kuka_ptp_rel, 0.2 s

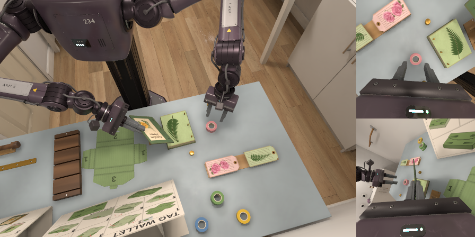R joints 86 24 -97 110 -21 -13 -40, 439 199 157, 23 85 -48, 52 -53 -67, 2. L joints 37 114 -48 117 -61 17 -97, 353 472 96, 19 -12 -97, -39 -92 4, 46. Torso joints 672. Base. Camera 768 359 849, -47 -4 -88, -1 100 -4

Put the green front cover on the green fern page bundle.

R: PTP_REL {A1 -11.17, A2 -6.07, A3 -1.63, A4 -0.68, A5 12.35, A6 -13.55, A7 2.31}
R: GRIP(0.0)
L: PTP_REL {A1 0.02, A2 0.02, A3 0.00, A4 0.07, A5 0.00, A6 -0.03, A7 0.05}
